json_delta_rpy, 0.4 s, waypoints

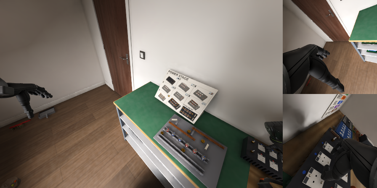R 217 -775 59, 0 -1 -100, -81 -59 0, 20, tips 14 16 91, 14 62 92, 6 37 56, -8 34 51, -18 33 45. L 425 330 403, 0 0 -100, -100 0 0, 81, tips 13 10 103, 18 -89 104, 3 -90 105, -11 -90 102, -24 -88 86. Base. Camera 136 -12 662, 75 -10 -65, -13 -99 0

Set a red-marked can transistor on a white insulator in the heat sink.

{"right": {"position": {"x": -0.7, "y": 0.9, "z": 42.8}, "rotation": {"roll": 0.1, "pitch": 0.0, "yaw": 0.0}, "grip": 0.26, "thumb": {"thumb_x": 0.1, "thumb_y": 0.3, "thumb_z": 0.0}, "index": {"index_x": -0.4, "index_y": -0.2, "index_z": 0.1}, "middle": {"middle_x": 0.0, "middle_y": -0.1, "middle_z": 5.6}, "ring": {"ring_x": 0.0, "ring_y": 0.0, "ring_z": 2.4}, "little": {"little_x": -0.1, "little_y": 0.0, "little_z": 1.6}}, "left": {"position": {"x": -0.3, "y": 0.0, "z": 0.1}}}
